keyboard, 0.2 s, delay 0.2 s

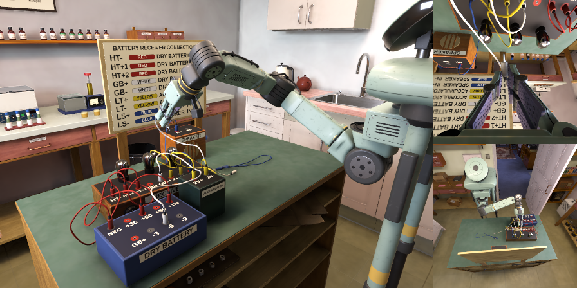R -151 220 820, -53 70 48, -68 -1 -73, 10. Base. Camera 482, 0 35 94, 100 -1 0

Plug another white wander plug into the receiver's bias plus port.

> a20 f42 s9 i1 e4 x10
